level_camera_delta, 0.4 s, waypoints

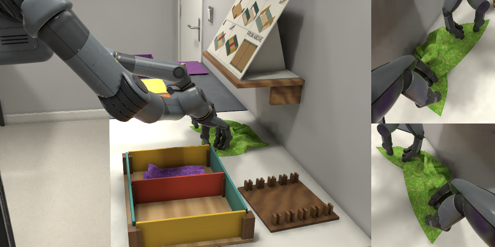R 95 580 1193, 0 100 0, 78 0 63, 22, tips 17 27 123, 25 66 125, 6 66 124, -14 67 121. L 63 580 1371, 0 100 0, -95 0 32, 22, tips 17 -27 123, 25 -66 125, 6 -66 125, -14 -67 121. Base. Camera 1416, 0 38 92, 100 0 0

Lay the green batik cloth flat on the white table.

R467504486499500500501t500500500i500501500m500501500r500500500 L465505507500500501501t500500500i500498500m500500500r500500500 B500500500
